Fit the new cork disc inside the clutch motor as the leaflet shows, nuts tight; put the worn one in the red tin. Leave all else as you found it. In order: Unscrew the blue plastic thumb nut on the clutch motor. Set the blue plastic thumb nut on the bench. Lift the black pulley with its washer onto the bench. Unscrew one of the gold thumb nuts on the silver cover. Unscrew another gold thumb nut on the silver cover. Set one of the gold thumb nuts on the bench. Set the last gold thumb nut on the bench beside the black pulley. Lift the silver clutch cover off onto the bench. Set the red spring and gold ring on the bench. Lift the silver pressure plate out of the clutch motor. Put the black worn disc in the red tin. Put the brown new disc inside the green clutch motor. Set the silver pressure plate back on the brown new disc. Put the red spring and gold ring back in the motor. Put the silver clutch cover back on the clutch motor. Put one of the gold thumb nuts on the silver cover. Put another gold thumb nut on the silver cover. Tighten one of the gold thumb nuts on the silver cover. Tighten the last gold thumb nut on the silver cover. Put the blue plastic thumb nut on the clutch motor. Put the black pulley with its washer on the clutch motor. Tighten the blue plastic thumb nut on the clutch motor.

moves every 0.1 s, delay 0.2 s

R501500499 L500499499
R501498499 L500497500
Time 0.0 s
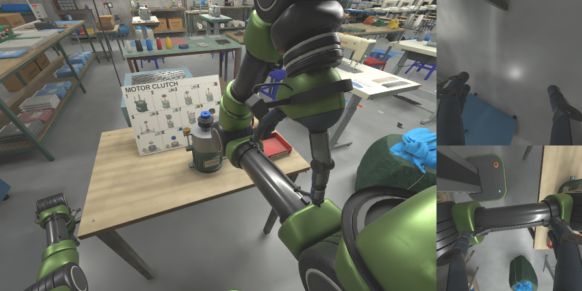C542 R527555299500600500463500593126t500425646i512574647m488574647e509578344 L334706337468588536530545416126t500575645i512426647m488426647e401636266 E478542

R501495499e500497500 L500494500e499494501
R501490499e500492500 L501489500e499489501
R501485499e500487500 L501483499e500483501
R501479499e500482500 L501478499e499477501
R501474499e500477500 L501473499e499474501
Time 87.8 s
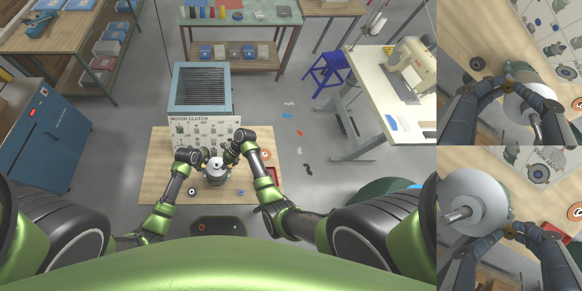C563 R514720331500600500575500566015t500483645i512513646m488515647e549652258 L478720331500600500567500574013t500515645i512486646m488484646e440653237 E500563

Rt500516493i500489495m500486494
Rt500518492i500487494m500484493
Rt500511496i500492497m500490497 Lt500487495i500508497m500510496
R501499498500502500500t500502500i500499500m500498500 L501499498500501500500t500498499i500501499m500502499
R501499498500510500500t500499500i500501500m500501500 L501498498500509500500t500501500i500499500m500499500
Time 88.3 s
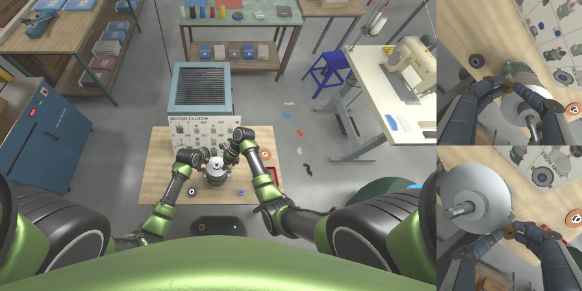C563 R514720330500600500571500570014t500483644i512514646m488516646e548652260 L478719331500600500563500578013t500515645i512486646m488484646e440653236 E500563

R501499498500529500500t500498500i500503500m500503500 L501498497500528500500t500502500i500498500m500498500
R501499499501548500500t500497500i500503500m500503500 L501498497500547500500t500503500i500497500m500497500
R500498499501563500500t500495500i500507500m500505500 L501498498500562500500t500505500i500494500m500494500
R500498500501569500500t500495500 L501498499500569499500t500506499i500494500
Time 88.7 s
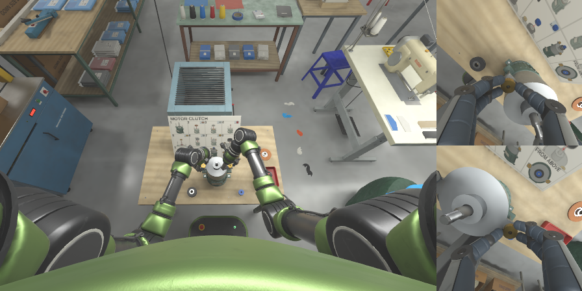C563 R514720330500600499582500557019t500481645i512516646m488518647e549652259 L478719331499600500575501566018t500518645i512484646m488482647e440653237 E500563

R499498500500572500500t500498500 L501498499500572499500t500505500
R499499500501572501500t500499500 L501498500500572499500t500502500
R499499500501569501500 L500499500500569499500
R500499500502564501500t500501500i500498500m500497499 L500499499499565500500t500498500i500501501m500503500
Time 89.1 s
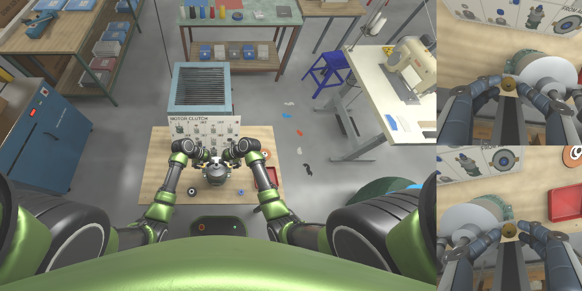C563 R514719331501600499599498483029t500476645i512522646m488523647e552654247 L478719331499600500600501495030t500525645i512478646m488477647e442654246 E500563

R499499501502547501500t500504500i500496500m500494499 L500500498499547500500t500496500i500504501m500505500
R499500500m500495500 L500500498499527500500t500496500m500505500
Rt500504500i500496500m500496500 Lt500496500i500505500m500505500
R500500499500501500500t500504500i500496500m500496500 L500500499500500500500t500496500i500506500m500505500
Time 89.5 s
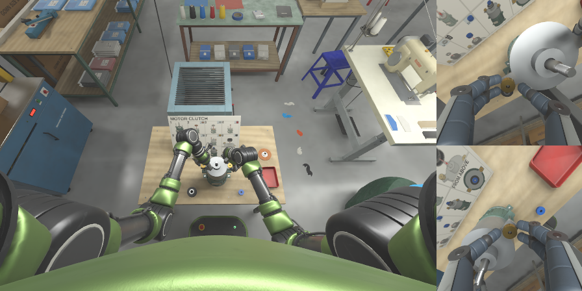C563 R514719331500600499567499425024t500478645i512520646m488519646e554653238 L478719330500600501575501433025t500522645i512480647m488480647e445653258 E500563

R499500499500484499500i500496500m500501500 L500500500500483500500t500496500i500506500m500505500
R500500499500465499500t500501500i500496500 L500500500500464500500t500496501i500501500m500500499
R500500498500447500500t500498500i500499500 L500500499500447500500t500498500m500499499
R500500498500436501500t500507498i500495498m500493498 L500500499500436500500t500493497i500507497m500507497
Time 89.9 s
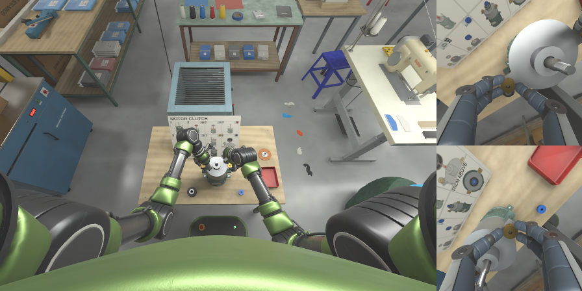C563 R514720331501600500570499428019t500482645i512517647m488518647e555653237 L478719331500600500578500437017t500518645i512484647m488483647e446652259 E500563

R499499498500430501500t500514495i500490496m500488496 L500500499501431500500t500485493i500513495m500514496
R499498498500427501500t500518493i500488495m500486495 L500499500501428500500t500480490i500518493m500518494
R499498498500428501500t500518492i500488496m500488496 L500499500501429500500m500516494
R500498498499432501500t500515493i500490496m500490496 L500499499501431499500
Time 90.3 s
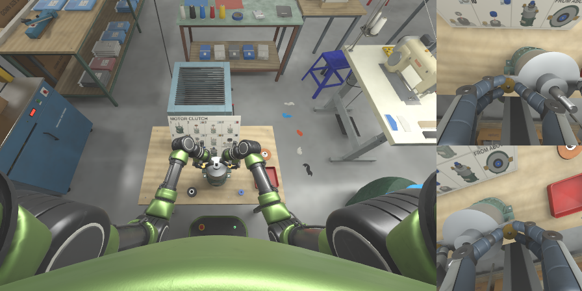C563 R514720331501600500600499491014t500483645i512513646m488515646e552654244 L478719331499600500600501503014t500516645i512486646m488485646e443653248 E500563

R500498498499441500500t500509497i500494498m500494498 L500499499502440499500t500487494i500510496m500510496
R501498498499461500500t500502500i500499500m500498500 L500499499502461499500t500497499i500502499m500502499
R500498498499487500500t500499500i500501500m500501500 L501499499502487500500t500501500i500499500m500499500
R500498499500519500500t500498500i500502500m500502500 L501498498501519500500t500502500i500498500m500498500
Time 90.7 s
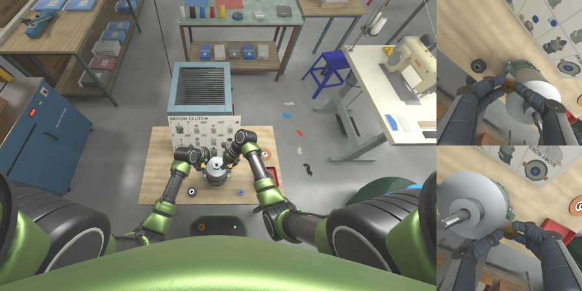C563 R514720330500600501579499562014t500483645i512514646m488515646e549653257 L478719331499600499571501570014t500517645i512486646m488486646e440653238 E500563

R500498499500544500500t500497499i500503499m500503499 L501498498500544500500t500503500i500497500m500497500
R501498500500561500500t500496500i500504500m500503500 L501498498500561500500t500505500i500493500m500494500
R501498499500569501500t500496500i500504500m500503500 L501498499500569500500t500506500i500493500m500494500
R500498500501572501500t500498500i500503500 L501498499500572499500
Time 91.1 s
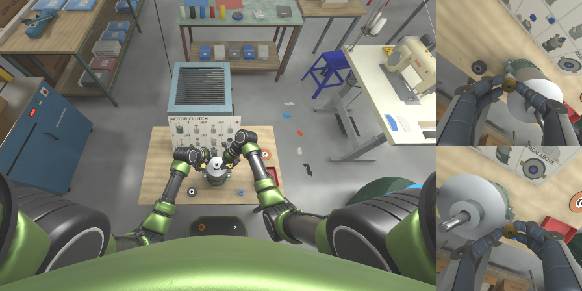C563 R514719331501600500590499544020t500480645i512517646m488518646e549653256 L478719331499600499584501554020t500520645i512483647m488483646e440653238 E500563

R499499500501572500500i500503500m500502500 L501498500500572499500t500501500
R499499500501569500500t500499500i500503500m500502500 L500498500500569499500
R499500500501565500500t500500501i500500501m500500501 L500499499499565500500i500502500m500501500
R499500500502549501500t500503501i500497501m500496501 L500500499499549500500t500496500i500505500m500504500
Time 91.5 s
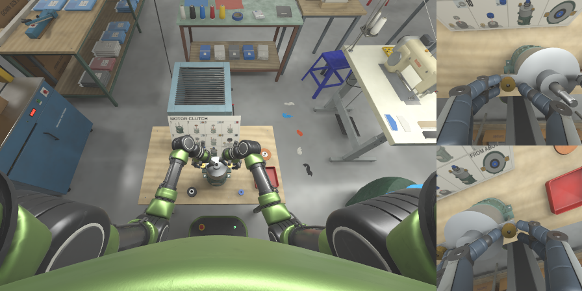C563 R514719331501600499594498465026t500477645i512521646m488521646e552654244 L478719331499600501597501476030t500525645i512477647m488478646e443653249 E500563

R499500500 L500501499499529500500
Rt500505500i500495500m500495500 Lt500496500i500505500m500504500
Rt500505500i500495500m500494500 L500500499500502500500t500496500i500505500m500504500
R500500499500486500500t500505500i500495500m500494500 L500500499500486500500i500505500m500504500
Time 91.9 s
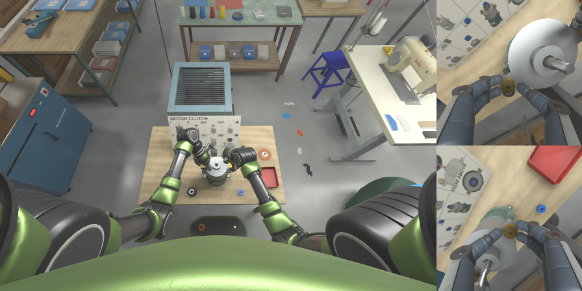C563 R514720331500600499564499423022t500480646i512519647m488518647e555653237 L478719330500600501572500431023t500521645i512481647m488481646e446652258 E500563

R500500499500467500500t500501500i500495500m500499500 L500500499500466500500t500496501i500505500m500504501
R499500499500448500500t500504498i500497499m500496498 L500500499500448500500t500496501i500500499m500499500
R499500498500437500500t500512495i500492497m500490496 L500500499500436500500t500497499i500503499m500503499
R499499498500430501500t500520491i500487494m500485494 L500500499500430500500t500490495i500509496m500509496
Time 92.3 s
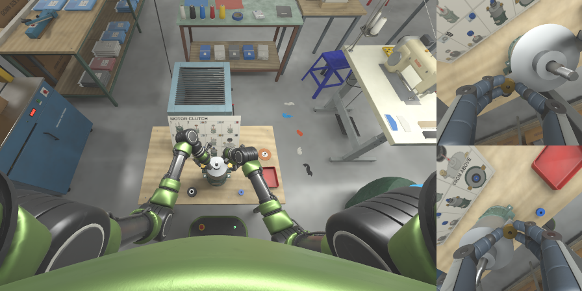C563 R514720331501600499578499437016t500482646i512515647m488516648e554653238 L478719331500600500584501446017t500518646i512485647m488483647e445653257 E500563

R500499498500428501500t500522490i500485493m500483493 L500500500501427499500t500483491i500516494m500515494
R500499498500428501500 L500499499501428499500t500481491i500516494m500515494
R500499498499431501500i500486494 L500498499502431499500t500481491
R500498498499439501500 L500498499501438499500i500515494
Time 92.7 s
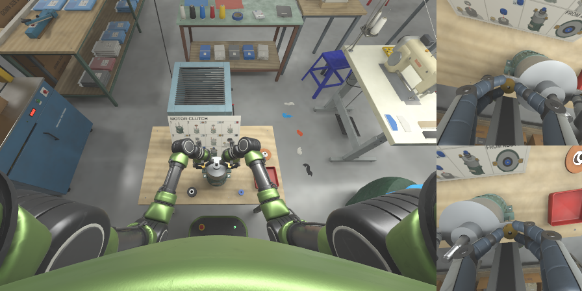C563 R514720331501600500599499510013t500484645i512513646m488514646e552653247 L478720331499600499598501521013t500516644i512486646m488485646e443654245 E500563

R500498498499458500500 L500498499502458499500
R500498499499478500500
Rt500514494i500491496m500489495 L501498499501492500500
Lt500484493i500513495m500512496
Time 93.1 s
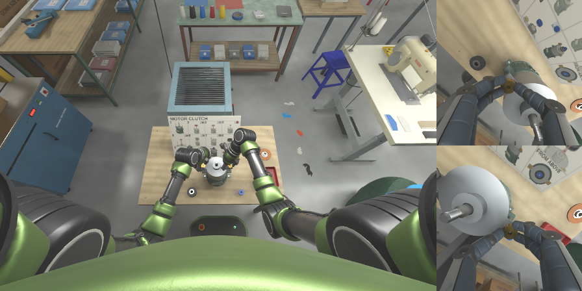C563 R514720330500600500574500567013t500484645i512513646m488514646e549652258 L478719331500600499566501575013t500516644i512486646m488485646e440653237 E500563

L501499499t500487495i500510496m500509497
R501499499 Lt500485494i500512496m500511496
Rt500514495m500489496 Lt500484493i500513495m500512495
Rt500507498i500495499m500494499 Lt500492497i500507498m500506498
R501499499500501500500t500499500i500501500m500501500 L501499498501501500500t500501500i500501500m500499500
R500498499500514500500t500499500i500502500m500502500 L501499498500514500500t500502500i500499500m500498500
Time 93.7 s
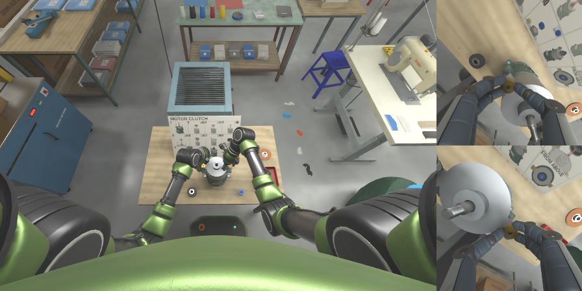C563 R514720330500600500572500570013t500484645i512514646m488515646e548652260 L478719331499600500563501578014t500516644i512486646m488485646e440653236 E500563

R500498499501534500500t500498500i500503500m500503500 L501498498500534500500t500503500i500497500m500497500
R500498499501553500500t500497500i500504500m500504500 L501498498500553500500t500503500i500496500m500496500
R501498499501565500500t500494500i500507500m500506500 L501498498500565500500t500505500i500493500m500495500
R500498499500570500500t500494500i500507500 L501498499500570499500t500505500
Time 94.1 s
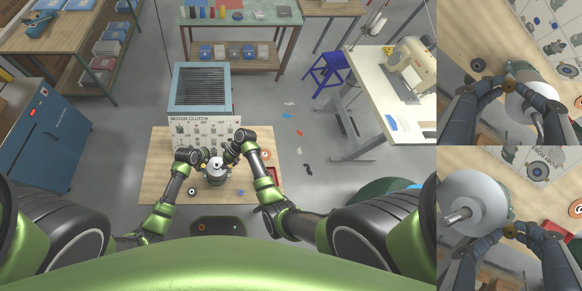C563 R514719331501600500585499553019t500481645i512517646m488518647e549652258 L478719331499600500578501563019t500519645i512484647m488482646e440653237 E500563

R500499500501572501500t500497500i500504500 L501498500500572499500t500503501
R499499500501570501500 L500498500499571499500
R500500500501568501500 L500499499499568499500m500499501
R499499500501560500500t500505500i500495500m500494500 L500500499499561500500t500496500i500505500m500504500
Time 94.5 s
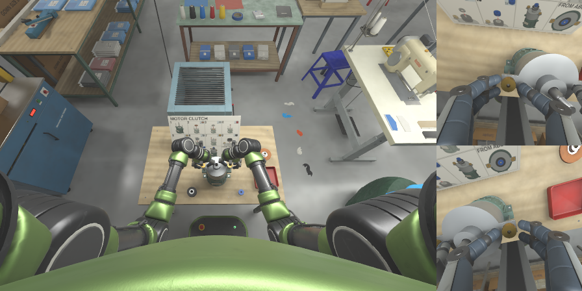C563 R514719331501600499597499477030t500475645i512523646m488523647e552654246 L478719331499600501599501489029t500524645i512478647m488478646e443654247 E500563

R499500500502541501500 L500500499499541500500t500495500
Rt500505500i500495500m500494500 L500500499t500495500i500505500m500505500
Rt500505500i500495500m500494499 Lt500495500i500505500m500505500
R500500499500496500500t500505500i500495500m500494499 L500500499500497500500t500495500i500505500m500505500
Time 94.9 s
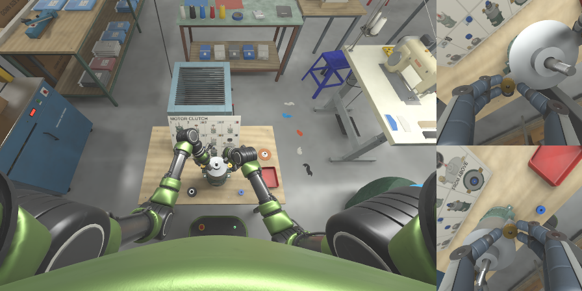C563 R514719331500600499565499424022t500480645i512519647m488519647e554653238 L478719330500600501574500432023t500521646i512481647m488481646e445653258 E500563

R500500498500478499500t500505500i500495500m500499499 L500500499500478500500t500495500i500506500m500501500
R500500498500459499500t500502499i500499499m500498499 L500500500500459500500t500497499i500503499m500502499
R500500498500443500500t500510496i500493497m500492497 L500500500500443500500t500490496i500508497m500509497
R499500498499434501500t500518492i500488495m500486495 L500500500501434500500t500482491i500513494m500515494
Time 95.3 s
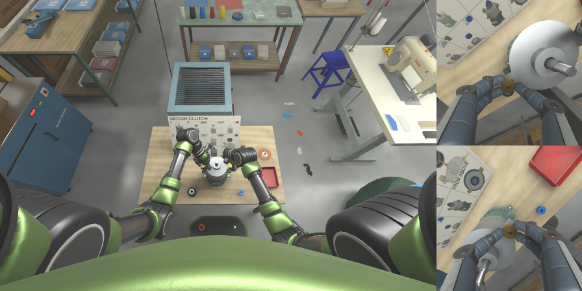C563 R514719331501600500572499431016t500483646i512515647m488516647e555653238 L478719331500600500580500440016t500517646i512484647m488483647e446652258 E500563

R499500498499429501500t500522489i500486494m500484494 L500500500501429500500t500479489i500516493m500516493
R500499498499427501500t500521490 L500499499501428500500m500515494
R501499498499429501500 L500499499501429499500t500480491
R501499498499432501500 L499499499502432499500
